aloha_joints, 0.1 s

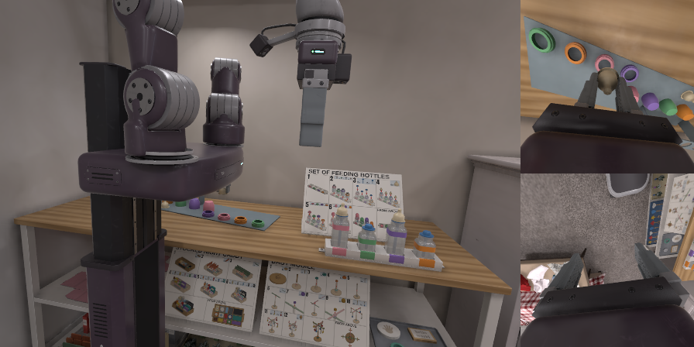R joints 12 -10 22 114 0 54 -12, 330 -246 440, 0 0 -100, 0 100 0, 94. L joints 106 36 38 92 -2 14 -16, -43 533 151, -1 1 -100, -100 3 1, 34. Torso joints 865. Base. Camera 328 -677 455, -16 97 -17, 98 17 5
[1.856, 0.626, 0.657, 1.610, -0.038, 0.238, -0.272, 0.36, 0.213, -0.181, 0.379, 1.997, -0.003, 0.946, -0.211, 1.00, 0.865, 0.000, 0.000, 0.000]

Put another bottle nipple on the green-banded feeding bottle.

[1.719, 0.520, 0.691, 1.727, -0.012, 0.201, -0.163, 0.32, 0.214, -0.180, 0.379, 1.996, -0.001, 0.947, -0.214, 1.00, 0.865, 0.000, 0.000, 0.000]
